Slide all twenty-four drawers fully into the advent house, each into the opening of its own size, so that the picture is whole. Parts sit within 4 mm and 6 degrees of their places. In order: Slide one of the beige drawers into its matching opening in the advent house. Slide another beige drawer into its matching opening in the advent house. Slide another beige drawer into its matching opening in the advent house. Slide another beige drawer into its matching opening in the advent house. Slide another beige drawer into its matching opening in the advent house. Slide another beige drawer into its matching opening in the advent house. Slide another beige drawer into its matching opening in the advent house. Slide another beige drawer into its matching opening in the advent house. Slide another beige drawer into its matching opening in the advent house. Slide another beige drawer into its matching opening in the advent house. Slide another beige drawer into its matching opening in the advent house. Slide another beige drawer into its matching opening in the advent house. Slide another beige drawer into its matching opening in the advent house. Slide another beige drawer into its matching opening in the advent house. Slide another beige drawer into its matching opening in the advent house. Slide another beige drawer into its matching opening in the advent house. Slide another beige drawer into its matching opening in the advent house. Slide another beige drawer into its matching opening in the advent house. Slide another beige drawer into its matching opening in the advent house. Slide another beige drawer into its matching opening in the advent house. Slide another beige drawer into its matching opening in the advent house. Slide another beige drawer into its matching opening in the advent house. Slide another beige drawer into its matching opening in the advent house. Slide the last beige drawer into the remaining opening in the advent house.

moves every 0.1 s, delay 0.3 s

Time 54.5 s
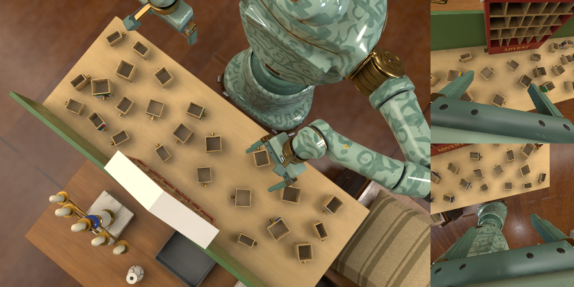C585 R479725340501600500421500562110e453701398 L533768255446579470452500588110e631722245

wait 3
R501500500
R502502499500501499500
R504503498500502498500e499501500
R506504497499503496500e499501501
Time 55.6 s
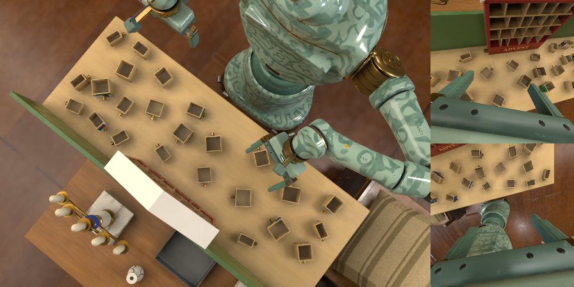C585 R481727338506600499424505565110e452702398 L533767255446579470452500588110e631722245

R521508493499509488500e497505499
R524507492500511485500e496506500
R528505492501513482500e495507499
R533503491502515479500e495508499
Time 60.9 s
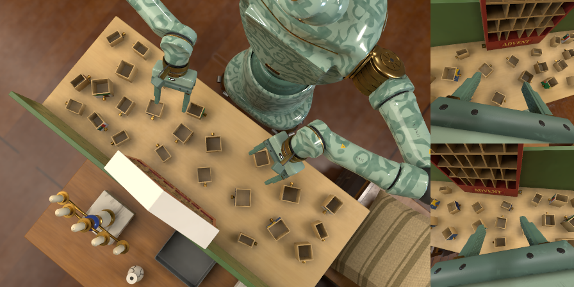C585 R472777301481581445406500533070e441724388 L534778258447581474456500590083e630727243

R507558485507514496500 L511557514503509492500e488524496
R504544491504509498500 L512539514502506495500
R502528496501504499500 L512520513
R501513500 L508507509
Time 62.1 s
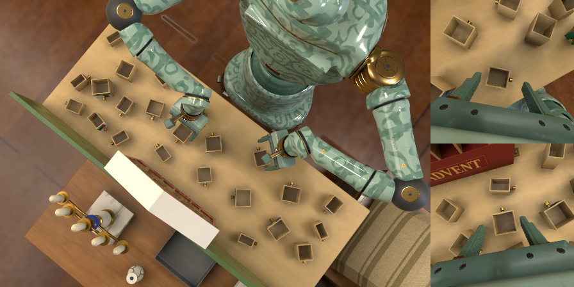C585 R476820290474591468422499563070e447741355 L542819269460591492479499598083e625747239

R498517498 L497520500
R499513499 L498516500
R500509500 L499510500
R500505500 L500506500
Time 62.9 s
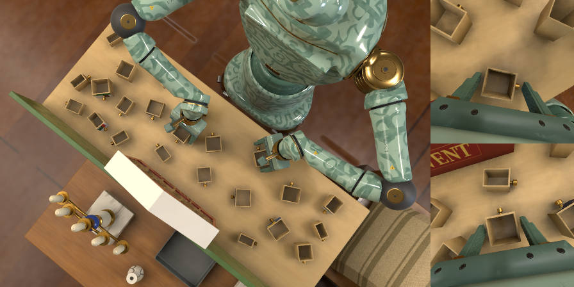C585 R475831288473591468423499564070e447749354 L540833268459591492479499598083e622755239

R500499501500500500490e501496498 L500499500499500500490
R500495500500503500490 L500495500500500500490
R500491501500509500500 L500491500500503500500
R500491501500520500500 L495491497500511500500
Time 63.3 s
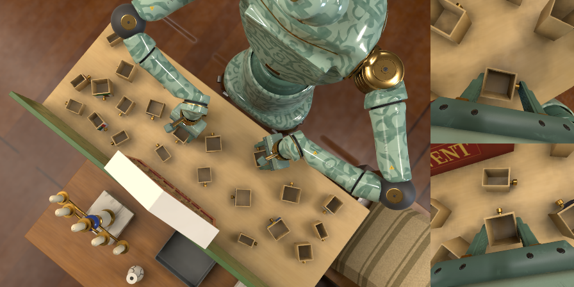C585 R475832289473591469423499564053e447748353 L540833268459591492479499598066e622756239

R500494501500531500500 L490495494500519500500e496486499
R500497501500538500500 L489498493500525499500
R500500501500540500500 L489499492500528499500
R500502502499539499500 L489500492500527500500
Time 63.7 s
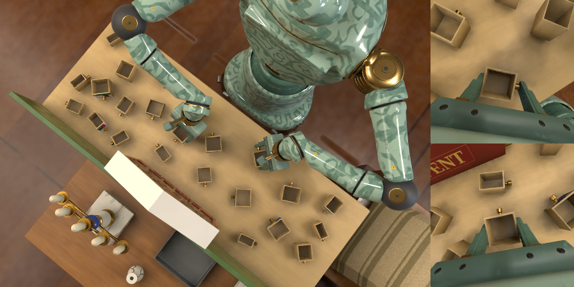C585 R474829289469591473434499575053e449746350 L539830268458591495486500599066e623753239

R501503503499535499500e518494480 L490501493500523500500
R502505503500525500500e521483480 L494504496500516500500
R501505501500515500500e524476480 L498507499500508500500
R500504501500507500500e516483488 L501506500
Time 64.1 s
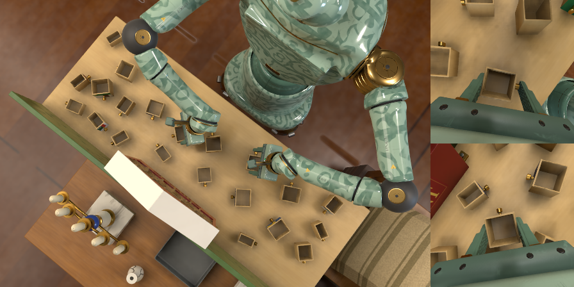C585 R474829289459591498494500600053e459742338 L534830264461591513529500596066e618747238

R500503501500502500512e506494496 L501504501499501500512
hold
L500500500500500500500
hold
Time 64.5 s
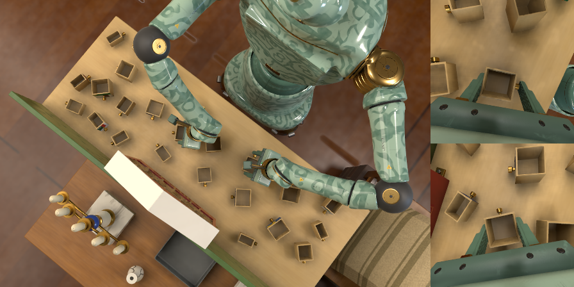C585 R475832290459591507514499599053e466736332 L533833263462591517540500592068e616748238

R500498500 L500498500
R501494500 L501493500
R502488500 L502487500
R503481500 L503478500
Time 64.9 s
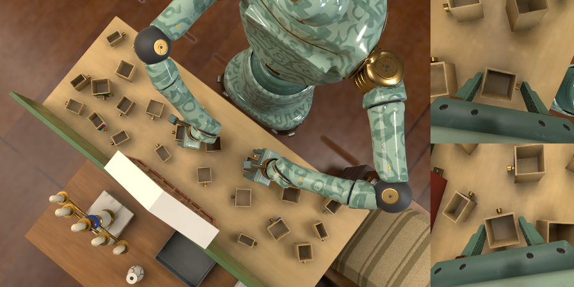C585 R474832290459591506515499599065e466736332 L533833263462591517540500592078e616748238

R504475501 L504472500
R504475501 L504473499
R503480500 L503478499
R502489500 L501487500
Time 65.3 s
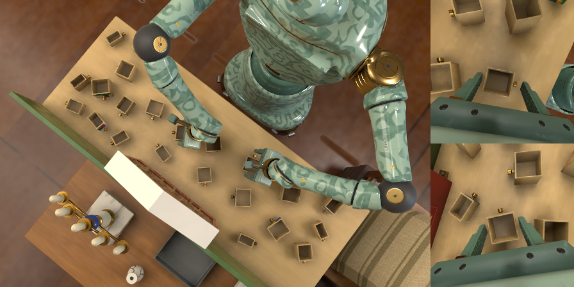C585 R475826289459591506514500599065e466730333 L533825262462591516540500592078e620743238

hold
hold
hold
hold
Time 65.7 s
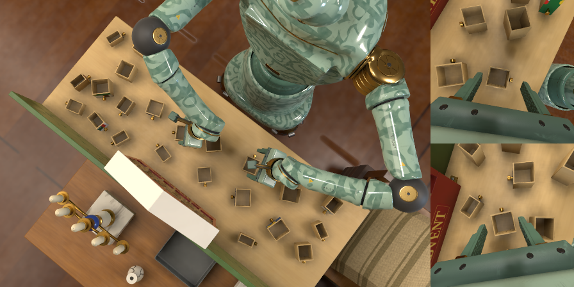C585 R476819289459591506514500599065e466726334 L535818262462591516540500592078e622741239

R500494500500500500488 L500491500500499500505
R498489500500499500500 L499484499500495500500e503488501
R488486500500497500500 L495485491500483500500e500487501
R476486500500494500500 L490489482500470500500e494487501
R465490498500490500500 L489493478500462500500
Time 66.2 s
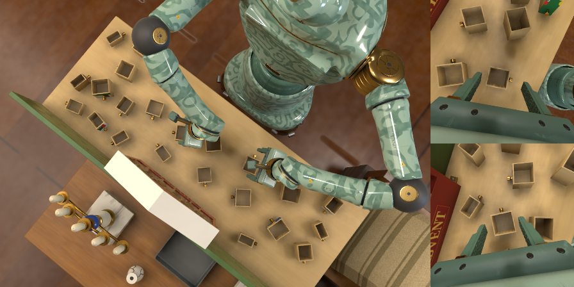C585 R476817289459591506514500599052e466725335 L534815262462591516538500592083e623738239

R458494497500486500500 L490496479500459500500
R455497497500483500500 L492498480500459500500
R455498497499482501500 L493499481499459500500
R455500497499481501500 L494500482499458500500
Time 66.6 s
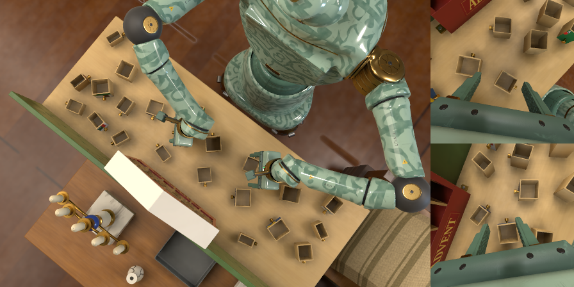C585 R464812289459591501502499600053e458725344 L531811254459591497492499600083e618733239

R457502496500481500500 L495501483500458500500
R457504496500482500500 L495503482500458500500
R457505497500484501500 L495505482500459500500e463492506
R460506498500487501500 L495506482500461500500e463493508
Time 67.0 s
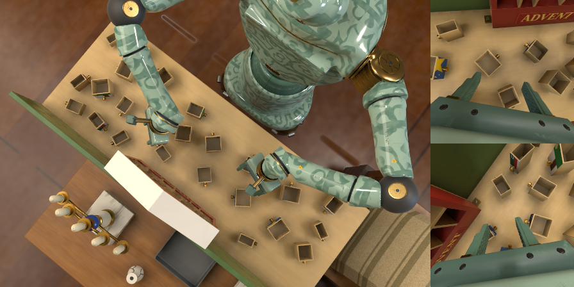C585 R447812287460591491478500598053e450729353 L528811247467591476441500581083e610731239

R467507498499490500500 L495507483500464500500
R482509499 L497510489500475500500
R495510500500498501500 L499512496499487500500
R501505499 L501508499499495500500
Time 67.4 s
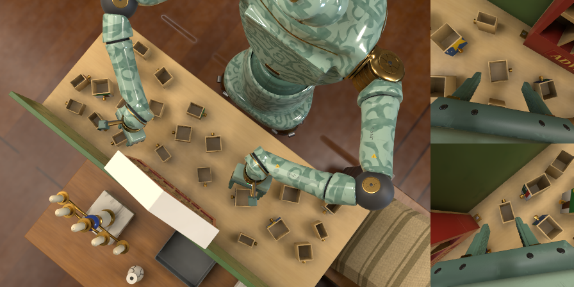C585 R428815286463591482455499589053e444736362 L525814238487591462405500531083e594728242

R502501500
L500499501500500501500
hold
hold
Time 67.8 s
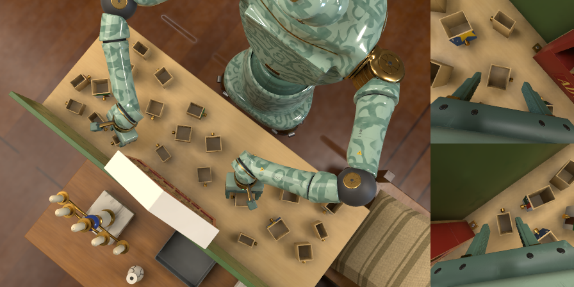C585 R423819286464591480451499587053e443740363 L524818235497591459400500506083e587730243

R499504501 L500504499
R499509502 L500510498e501513497
R498514502500501500500 L499516498499501500500e503521495
R498517500 L499519497
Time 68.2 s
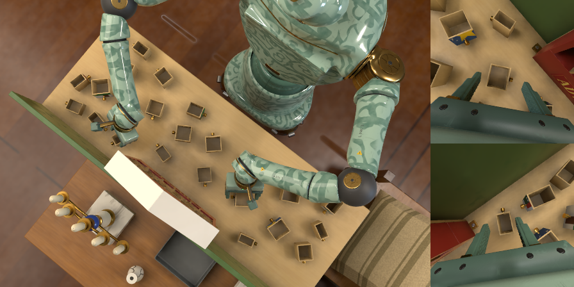C585 R423819286464591480451499587053e443740363 L524818235497591459400499506083e587730243

R498519500 L500520497
R498518499499500500500 L500519498
R499514499 L500515498
R499509499 L501511499
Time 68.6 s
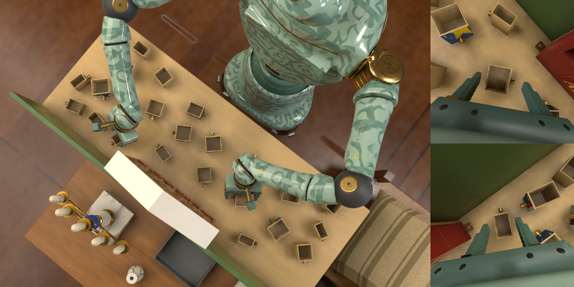C585 R422826286464591481451499587053e443745361 L523826234496591459400499507083e586739242

R500505500 L501506499
R500502501500500500460 L500503500500500500460
R500501501500500500460 L500501500500500500460
R500500500500500500462 L500500501500500500460
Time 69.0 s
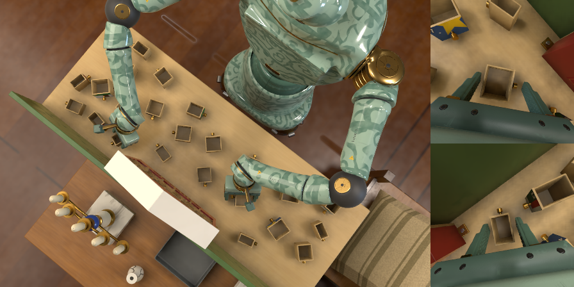C585 R421832286464591480451500587053e444748360 L523832233496591459400499507083e586742242

L501499501500500500490
R500499500 L500499500500500500490
R501495500500496500500e499494502 L500495500500501500490
R501491500500490500500 L500492501500503500500
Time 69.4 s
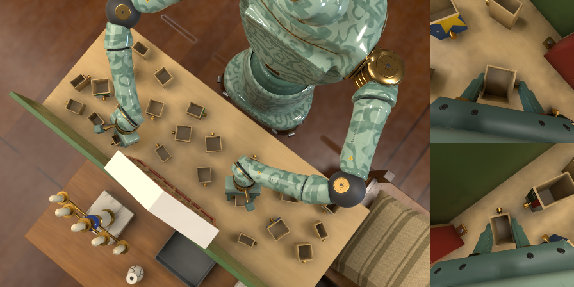C585 R421832286464591480451500587035e444748360 L523833233496591459400499507066e585743242

R502491500500477500500 L500492501500511500500
R504495500500464500500 L500494501500520500500
R505497501500457500500 L500496501500526500500
R505498502500455500500 L500498502500530500500
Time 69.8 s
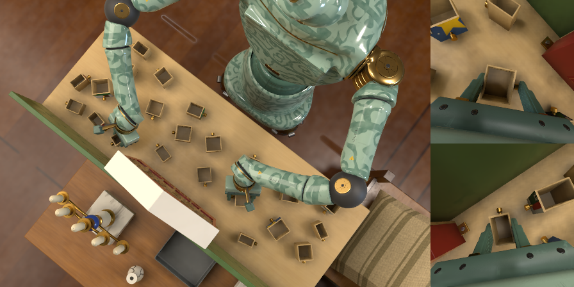C585 R422830286467591476441500581035e442747364 L523831233495591459401499511066e588741241

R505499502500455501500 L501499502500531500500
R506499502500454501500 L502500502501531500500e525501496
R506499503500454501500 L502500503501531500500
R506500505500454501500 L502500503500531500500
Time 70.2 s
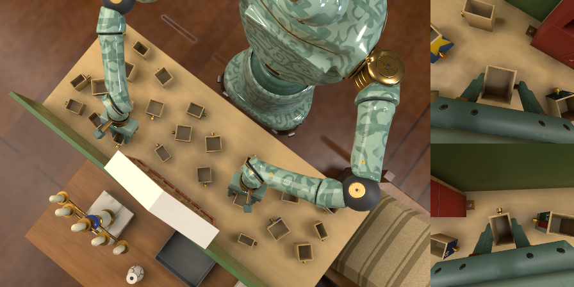C585 R424829286489591461404500529035e440751373 L523829234479591464414500551066e598743239

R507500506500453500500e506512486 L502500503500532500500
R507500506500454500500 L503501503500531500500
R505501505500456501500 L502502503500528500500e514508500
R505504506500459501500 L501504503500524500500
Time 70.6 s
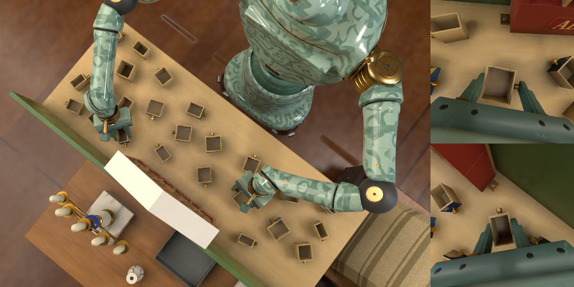C585 R426829287513592462405500468035e440757373 L524829234466591476442500582066e606743238

R503507504500470501500 L501505502500517500500
R501510503500482501500 L500505501500509500500
R500512502 L499504500
R499513502501497502513 L499504500500501499512
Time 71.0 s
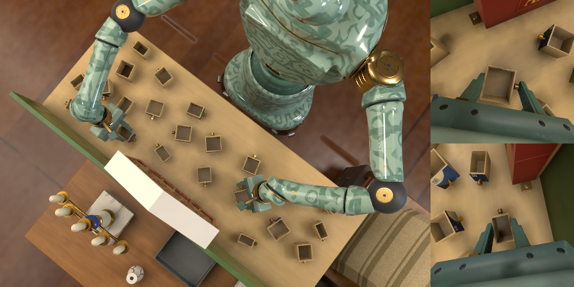C585 R428829290535591478446500416034e445761361 L525831236459591493481499598066e611745238

hold
R500510500
hold
L502497501
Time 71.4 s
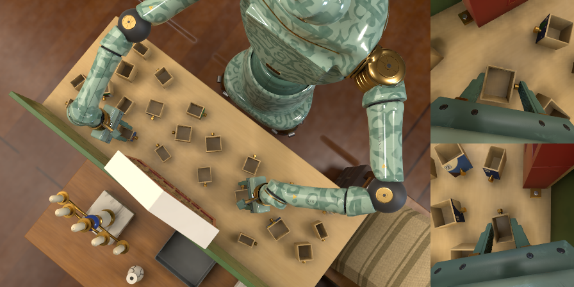C585 R428831291538591484461500408047e448764356 L525833236459591496489499599078e611747238

R499494501 L501494501
R498488501 L501488501
R497480502 L503478501
R497474502 L505471501
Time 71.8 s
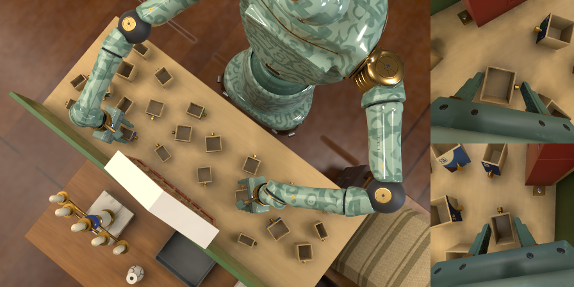C585 R428832290537591484461500408047e448763356 L525832236459591496489499599078e612746238

R497475502 L505472501
R498480501 L503478501
R499489501 L501488501500500500500
hold
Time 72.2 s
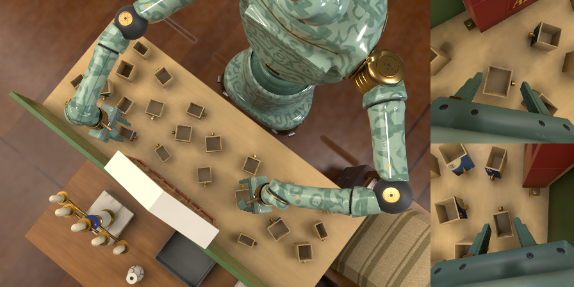C585 R427824291537591484461500408047e446760358 L526824236459591496489500599078e615742238

hold
hold
hold
R500490501500502500511 L500491500500499500486
